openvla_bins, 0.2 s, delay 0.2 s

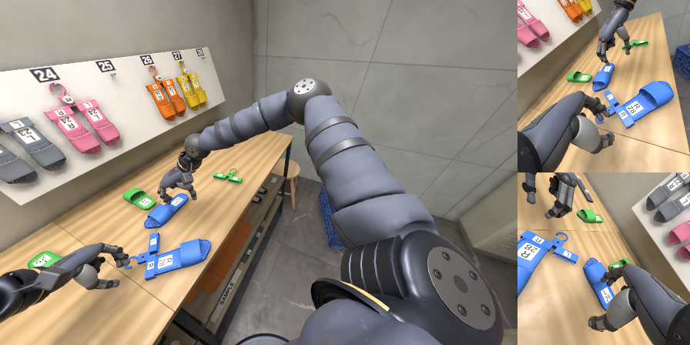R -269 89 600, 2 73 68, -99 9 -7, 69, tips 15 5 125, 24 89 126, 6 89 125, -10 40 65, -21 39 60. L -346 244 423, 27 70 66, 21 63 -75, 30, tips 15 -24 124, 24 -69 126, 6 -69 125, -10 -40 66, -21 -39 59. Base. Head -38 40. Camera 536, 0 -77 -64

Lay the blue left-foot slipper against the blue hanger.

117 126 137 131 155 152 184 128 128 128 128 128 128 128 128 128 128 128 128 128 128 128 128 128 128 128 128 128 79 128 128 128 128 128 128 128 128 128 128 128 128 128 128 128 128 128 128 128 128
